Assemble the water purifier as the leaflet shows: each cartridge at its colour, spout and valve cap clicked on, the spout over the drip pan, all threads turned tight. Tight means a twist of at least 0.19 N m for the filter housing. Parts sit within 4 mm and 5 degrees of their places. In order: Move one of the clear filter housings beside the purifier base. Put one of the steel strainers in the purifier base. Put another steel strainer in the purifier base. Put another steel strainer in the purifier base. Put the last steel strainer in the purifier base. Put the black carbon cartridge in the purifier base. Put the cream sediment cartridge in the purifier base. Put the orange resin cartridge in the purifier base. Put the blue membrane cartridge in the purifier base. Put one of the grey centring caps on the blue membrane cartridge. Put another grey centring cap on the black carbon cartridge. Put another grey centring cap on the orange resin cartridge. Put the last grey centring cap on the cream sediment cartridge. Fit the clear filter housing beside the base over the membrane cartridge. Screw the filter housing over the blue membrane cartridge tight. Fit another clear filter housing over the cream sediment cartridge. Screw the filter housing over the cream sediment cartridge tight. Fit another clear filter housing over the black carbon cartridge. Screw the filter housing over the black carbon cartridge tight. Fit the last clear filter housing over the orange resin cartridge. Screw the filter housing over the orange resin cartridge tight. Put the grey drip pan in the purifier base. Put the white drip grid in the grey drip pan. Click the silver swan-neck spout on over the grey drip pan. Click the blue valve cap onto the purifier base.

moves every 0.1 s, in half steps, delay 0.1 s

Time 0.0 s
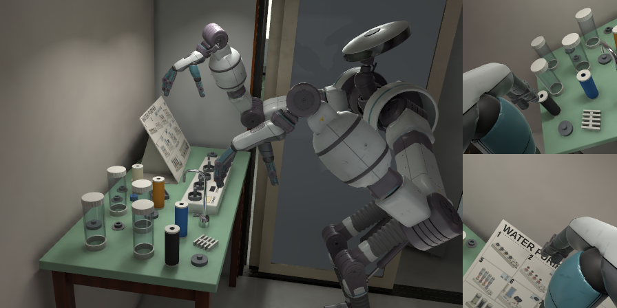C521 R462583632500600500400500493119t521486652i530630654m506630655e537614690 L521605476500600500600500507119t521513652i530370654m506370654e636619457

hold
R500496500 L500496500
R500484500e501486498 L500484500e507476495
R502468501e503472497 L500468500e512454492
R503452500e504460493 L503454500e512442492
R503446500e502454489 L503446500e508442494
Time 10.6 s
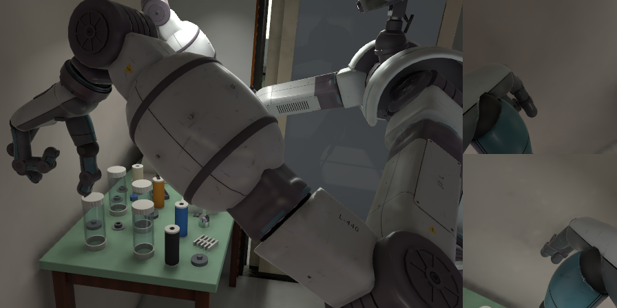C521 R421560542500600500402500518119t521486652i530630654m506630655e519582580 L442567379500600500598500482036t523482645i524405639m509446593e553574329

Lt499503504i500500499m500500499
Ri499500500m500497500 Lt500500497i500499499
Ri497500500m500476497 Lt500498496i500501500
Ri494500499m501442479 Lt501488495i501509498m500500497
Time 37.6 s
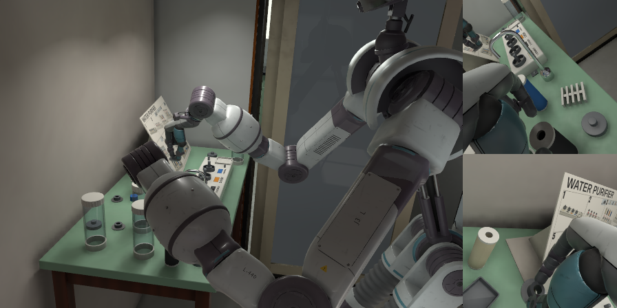C521 R466630582498600503434497575007t522538653i524576655m509555579e580638593 L472639470500600500482500402030t524477635i524407637m509446593e537618369

R589528554498486499500
R581534553498488499500
R572538545500488497500
R547540528498492499500
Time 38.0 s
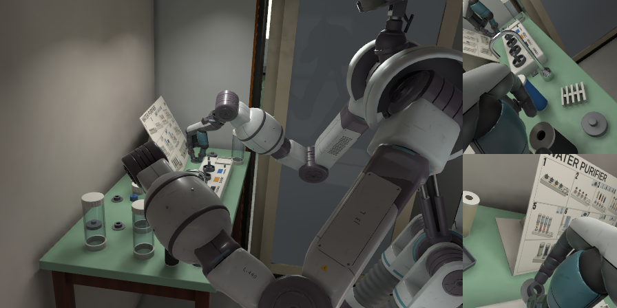C521 R484636592498600502426497568007t522538653i524576655m509555579e602641602 L472639470500600500482500402030t524477635i524407637m509446593e537618369

R522538514498496499500
R505526504
R499510502
hold
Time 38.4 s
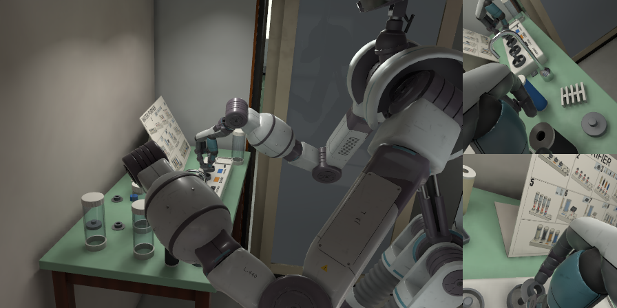C521 R488642595498600502424498565007t522538653i524576655m509555579e608641603 L472639470500600500482500402030t524477635i524407637m509446593e537618369

hold
R502504501
R502510501
R502518501
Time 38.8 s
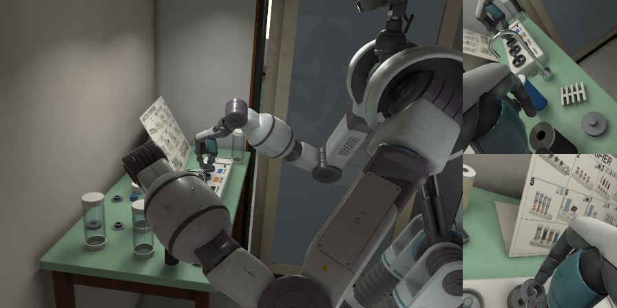C521 R488643595499600502424498565007t522538653i524576655m509555579e609641603 L472639470499600500482500402030t524477635i524407637m509446593e537618369

R500524500e514500502
R500528500500498500500e514502502
R500526500e514504499
R501520498e511504496
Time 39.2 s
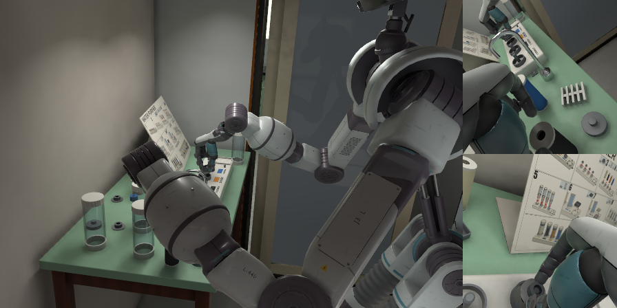C521 R489648596499600502424498565007t522538653i524576655m509555579e611642603 L472639470500600500482500402030t524477635i524407637m509446593e537618369

R498508499
R500504500
L500502500
hold
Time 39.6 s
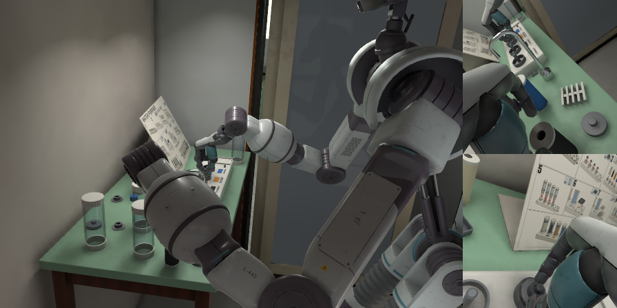C521 R488650595499600502424498565007t522538653i524576655m509555579e612642602 L472639470500600500482500402030t524477635i524407637m509446593e537618369

hold
Rt500510497i501491497
Rt500503499i500497499
R500498500t500499500i500501500
hold
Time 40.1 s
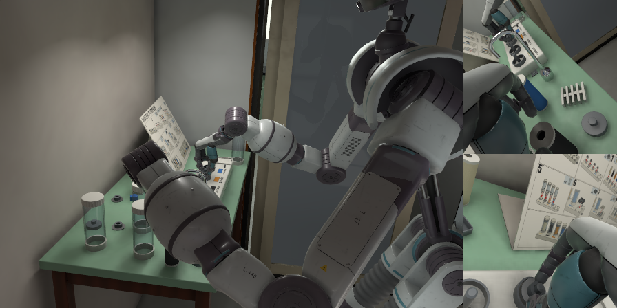C521 R488650595499600502424498565009t522537653i523578655m509555579e612642602 L472639470500600500482500402030t524477635i524407637m509446593e537618369

Rt500499500i500501500
R500496500t500499500
R500478500t500497500i499503500
R497454497t500493500i499507500m500499504
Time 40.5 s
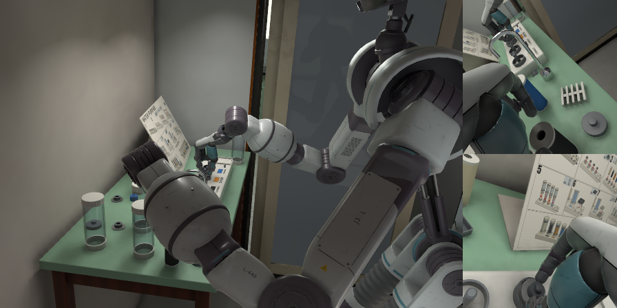C521 R489648595499600502424498565011t522536653i523579655m509555579e611642603 L472639470500600500482500402030t524477635i524407637m509446593e537618369

R480430490t500492500i499509500m500498506
R458420481m500500507
R430432468m500500508
R411456459t500499500m500501508
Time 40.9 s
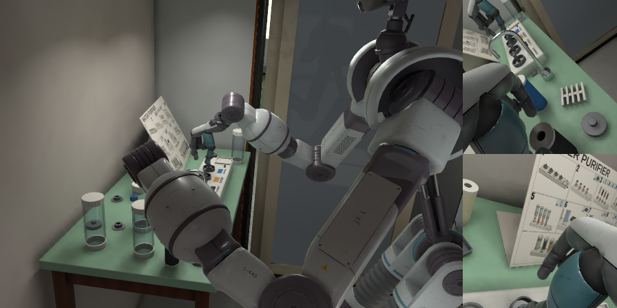C521 R481634592498600502424498565022t522528653i522588655m509554587e596639602 L472639470499600500482499402030t524477635i524407637m509446593e537618369

R399476454
R398484453502500501500e399480467
R398490453
R398496453
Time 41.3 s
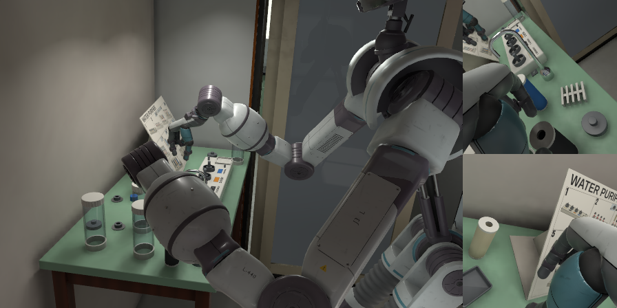C521 R460630582499600502424498565023t522528653i522588655m509555592e574635594 L472640470500600500482499402030t524477635i524407637m509446593e537618369

R396500451
R396504451
R398508453
R399514451
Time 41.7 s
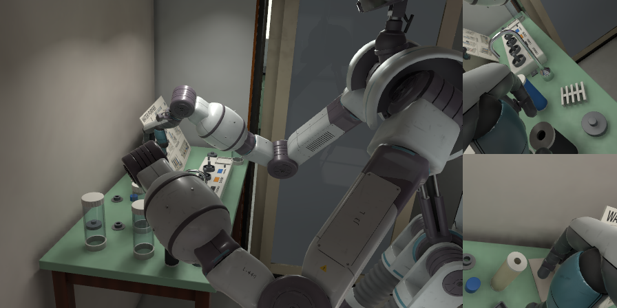C521 R439630572499600502424498565023t522528653i522588655m509555592e557630583 L472639470500600500482499402030t524477635i524407637m509446593e537618369

R402526454e439472452
R406542455e447476454
R415562463e461482460
R428580466e470482482
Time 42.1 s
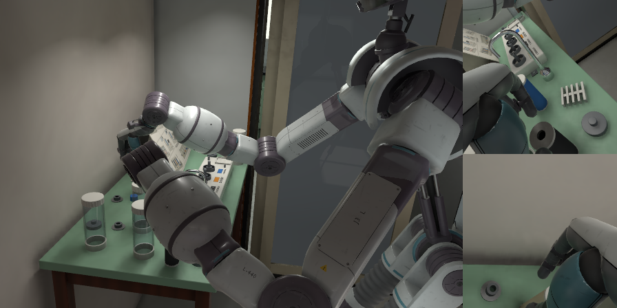C521 R419638563500600502424498565023t522528653i522588655m509555592e544624573 L472640470500600500482499402030t524477635i524407637m509446593e537618369

R450588478e488490495
R474590490e504506493
R490578496e514518491
R498558499e515518495
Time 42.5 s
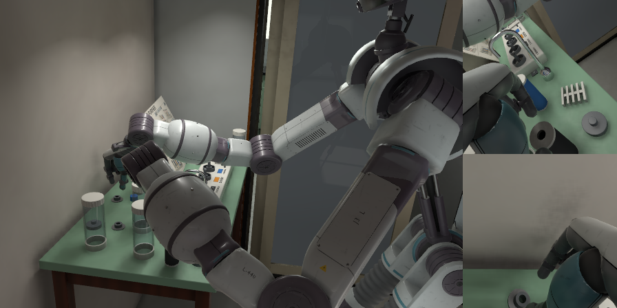C521 R412655560499600502424498565023t522528653i522588655m509555592e542623571 L472639470500600500482500402030t524477635i524407637m509446593e537618369

R500532500
hold
hold
hold
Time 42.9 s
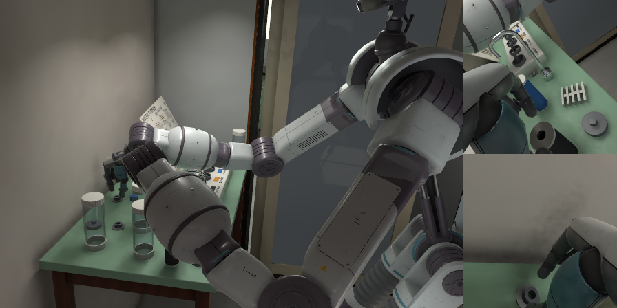C521 R412659559498600502424497565023t522528653i522588655m509555592e543624571 L472639470499600500482500402030t524477635i524407637m509446593e537618369

hold
R502512501t500501500i500498500
R502522501t500505500i501495500
R500528500500502500500t500508500i501492500
R498522499t500511500i501490500
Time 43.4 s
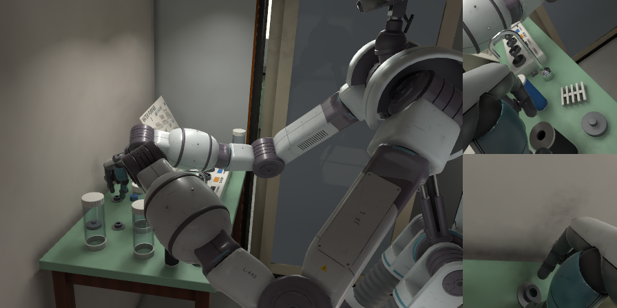C521 R412662560498600502424497565019t522530653i523585655m509555592e544625570 L472639470500600500482500402030t524477635i524407637m509446593e537618369

R498514499t500501500i500498500
R500506500t500505499i501493499m500500498
Rt501511497i502488497m500499496
Rt501513497i502486496
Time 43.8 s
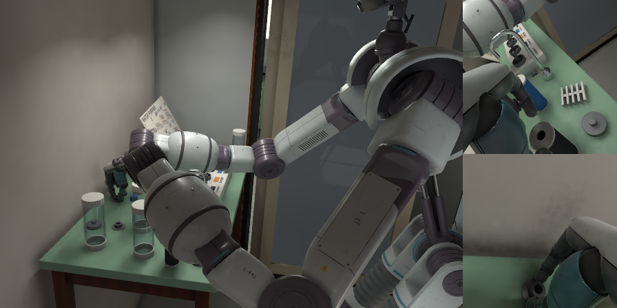C521 R412664559498600502424497565009t522537653i524578655m509555591e544626570 L472639470499600500482500402030t524477635i524407637m509446593e537618369

Rt501512497m500500496
Rt501512497i502488496m500500496
Rm500500496
R500500500m500500496
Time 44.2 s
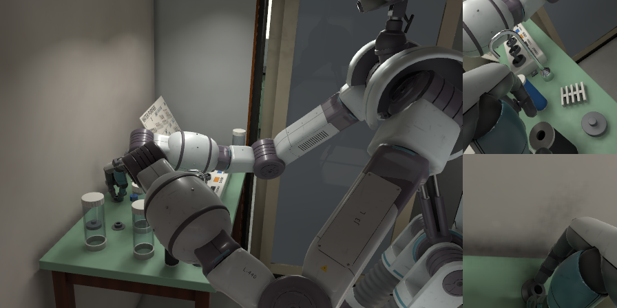C521 R412664559498600502424497565007t521538652i524577654m509554586e544626570 L472639470500600500482500402030t524477635i524407637m509446593e537618369

R502482501
R503456500500498500500m500500496
R507422501500488500500
R517402505500476500500t501507499i501492498m500500497e504484544
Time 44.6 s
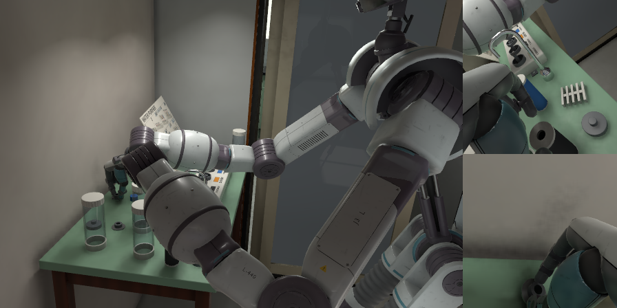C521 R412658559498600502424497564007t521538652i524577654m509554582e544625572 L472639470500600500482500402030t524477635i524407637m509446593e537618369

R535398509500468500500t501506499i500493498m500501498e517486563
R552406511498464499500t501507499i501492498
R572424515498462499500t501509498i501490497m500501499
R588442518498462499500t501510497i502489497
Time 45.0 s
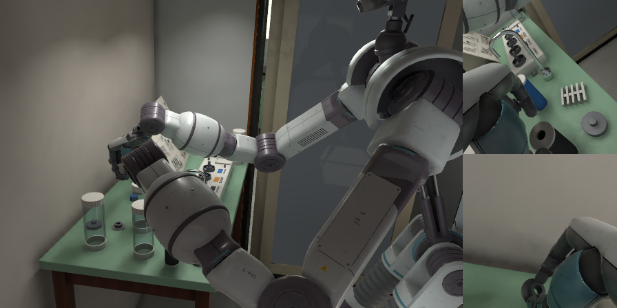C521 R420638561497600502411496546007t521538653i524577655m509555579e550623585 L472639470500600500482500402030t524477635i524407637m509446593e537618369

R602464520498462499500t501512497i502487496
R609482521497462497500
R612498521498462496500i502486496e596510579
R611506523498462496500
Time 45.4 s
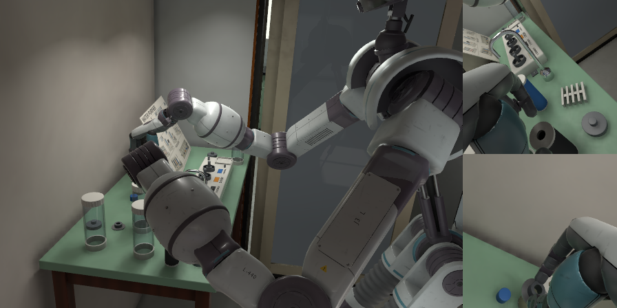C521 R441631565496600501402496520007t521539653i524577655m509556579e567627601 L472639470500600500482500402030t524477635i524407637m509446593e537618369

R609512521497462497500
R609516521497462497500
R609516521498462499500
R609518521498462499500
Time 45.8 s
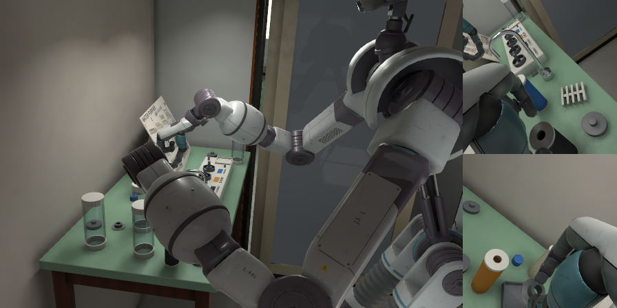C521 R463633569496600501400496494007t521539653i524577655m509555579e589626615 L472639470500600500482500402030t524477635i524407637m509446593e537618369

R602526520498464496500
R589530517498468496500
R560536513497478497500
R532536506497488497500
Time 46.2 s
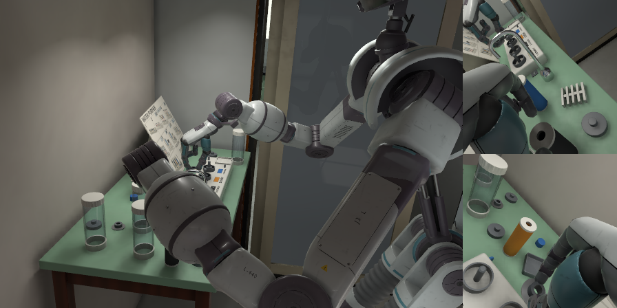C521 R483638573496600500405497470007t521539653i524577655m509555579e608622625 L472639470499600500482500402030t524477635i524407637m509446593e537618369

R510526504
hold
hold
hold
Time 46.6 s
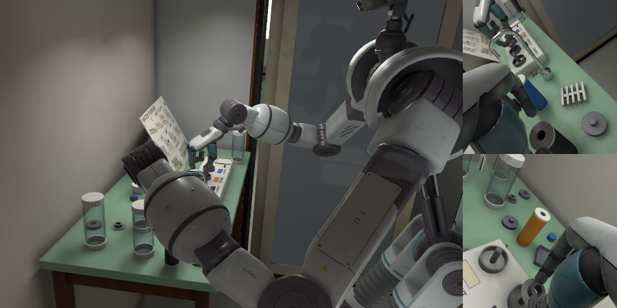C521 R485643573497600499406497467007t521539653i524577655m509555579e611622625 L472639470500600500482500402030t524477635i524407637m509446593e537618369

R501504498502500501500
R501510498503498503500
R501518498
R500524500
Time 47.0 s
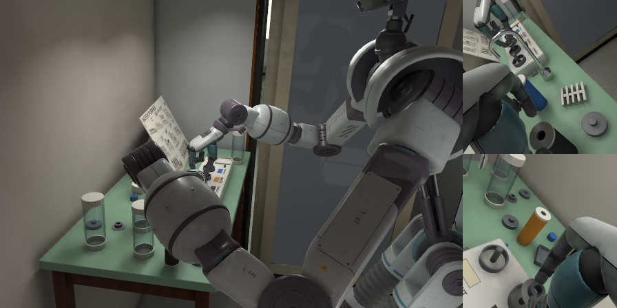C521 R485644573496600500406497467007t521539653i524577655m509555579e611623625 L472639470500600500482500402030t524477635i524407637m509446593e537618369

R500526500
R500524500
R500518500
R500512500
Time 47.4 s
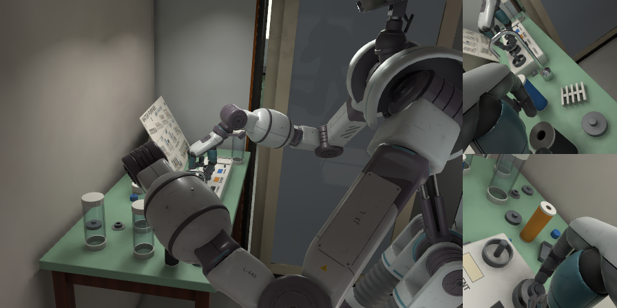C521 R485649573496600500406497467007t521539653i524577655m509555579e613624624 L472639470500600500482500402030t524477635i524407637m509446593e537618369

hold
hold
hold
Rt501506498i501493498
R500498500t501500500i500499500
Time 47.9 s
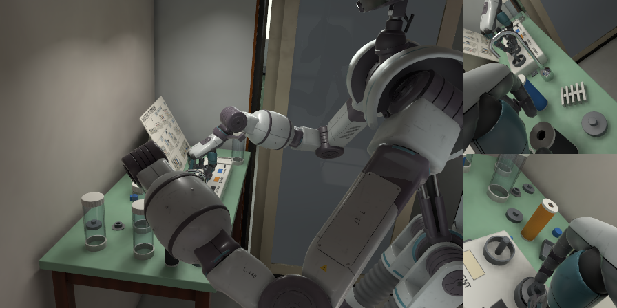C521 R485650573496600500406497467007t521539653i524577655m509555579e613624624 L472639470500600500482500402030t524477635i524407637m509446593e537618369

Rt500499500i500501500
hold
Rt500499500i500501500
R500496500i500501500
R500478500t499495500i499505500m500500501
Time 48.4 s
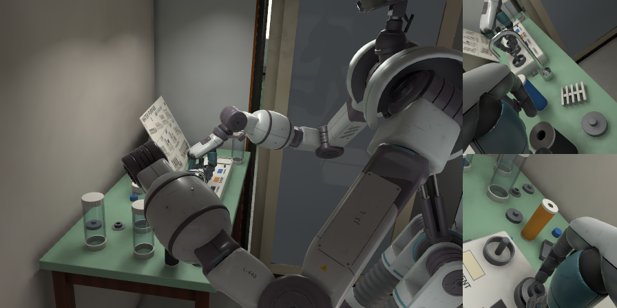C521 R485650573496600500406497467010t522537653i523579655m509555579e613624624 L472639470500600500482500402030t524477635i524407637m509446593e537618369

R496458499500498500500t500491500i499509500m500499506
R467448495500490500500i499509500m500500507
R433454489500478500500m500500507
R405474483500472500500m499500507
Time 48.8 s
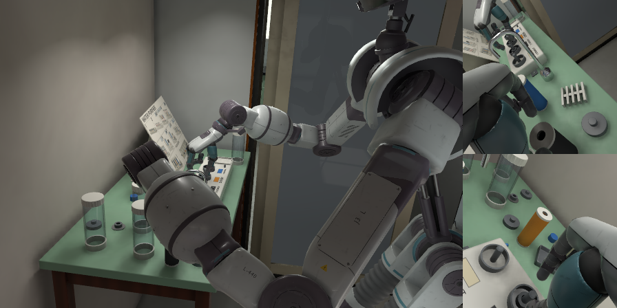C521 R481641573496600500408496462022t521529653i522587655m509555585e603621625 L473639470499600500482500402030t524477635i524407637m509446593e537618369

R393494483500468500500m499500506
R390508480498466499500m500499505
R391510479498466499500m500500503
R395512469499468502500
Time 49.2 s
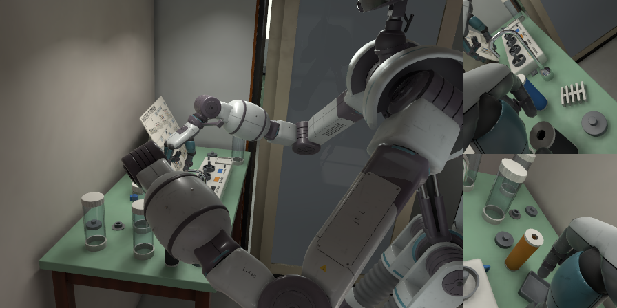C521 R459641569498600499419497442024t521528653i522589655m509554592e579619618 L472639470500600499482499402030t524477635i524407637m509446593e537618369

R399514457500468503500
R408516441500468503500
R420516427500468500500
R435516414500468500500
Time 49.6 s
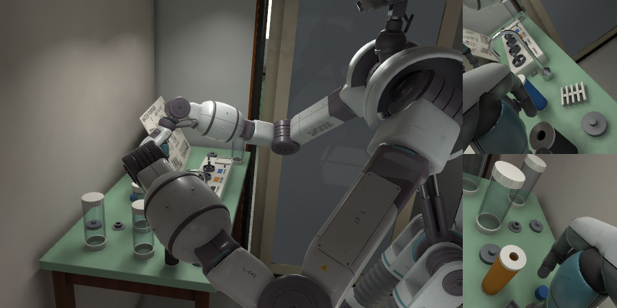C521 R439644559498600498435497424024t521528653i522589655m508554593e558616605 L472639470499600499482499402030t524477635i524407637m509446593e537618369

R448514404502468501500
R464514396500468503500
R472512393500468500500
R477516392500466500500
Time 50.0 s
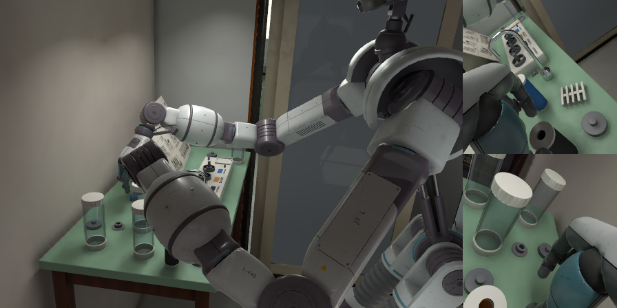C521 R430647539499600497454497411024t521528653i522589655m508554593e543613590 L472639470500600500482499402030t524477635i524407637m509446593e537618369

R479520394500468500500
R484532403500470500500
R486540419500472500500
R493544451500482500500
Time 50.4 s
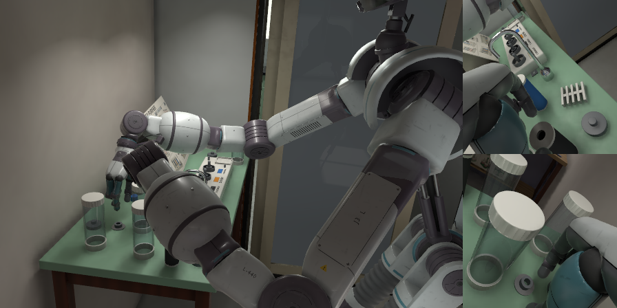C521 R426652518500600497476497403024t521528653i522589655m508554593e533610575 L472639470500600500482499402030t524477635i524407637m509446593e537618369

R497542479
R500528500
R500508500500500503500
hold
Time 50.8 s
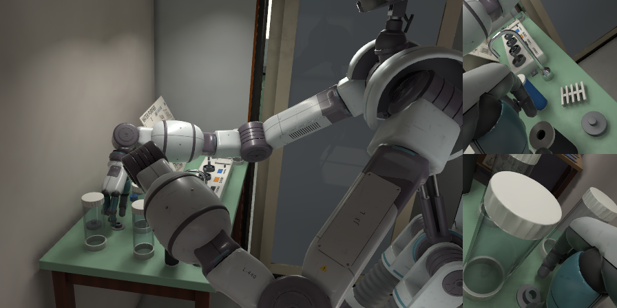C521 R425659513500600497481497402024t521528653i522589655m508554593e532611571 L472639470500600500482500402030t524477635i524407637m509446593e537618369

R501500498
R500502500t500501500i500497500
R500510500t500504500i500494500
R500520500498500499500t500508500i501491500
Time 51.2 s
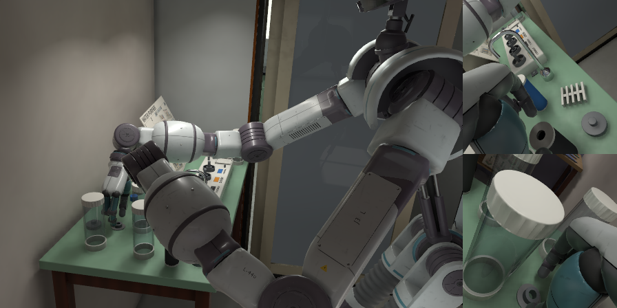C521 R425659513499600497481497402023t521528653i522588655m508554593e532611571 L472639470500600500482500402030t524477635i524407637m509446593e537618369

R500526500t500510500i501494500
R498522499t500509500i501494500
R498514499t500502500i501495500
Rt500502500i500496500
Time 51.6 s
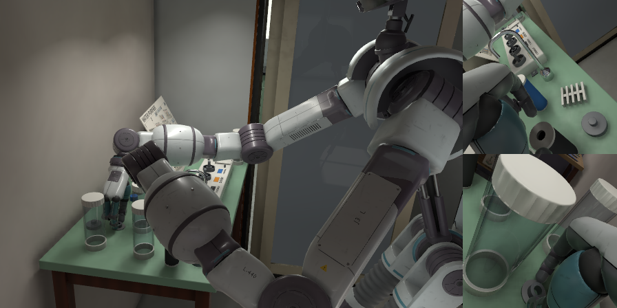C521 R425664513500600497481497402009t522538653i523580655m508554593e532612570 L472639470500600500482500402030t524477635i524407637m509446593e537618369

Ri500496499
Rt500507498i501492497m500500497
Rt501512497i502487496m500499496
Rt501512496
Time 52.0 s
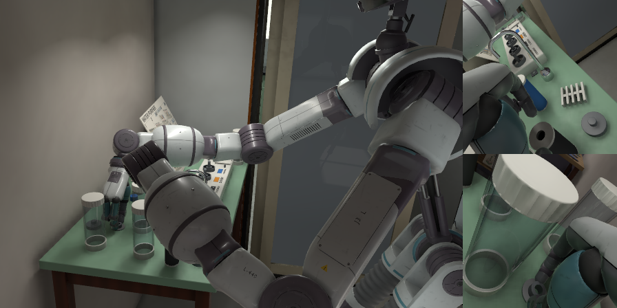C521 R425664513500600497481497402008t522538653i524578655m508555591e532612570 L472639470499600500482500402030t524477635i524407637m509446593e537618369

Rt501513496i502486496m500500496
R500500500m500500496
R502482501t501512497m500500496
R502454501500502500500m500500496
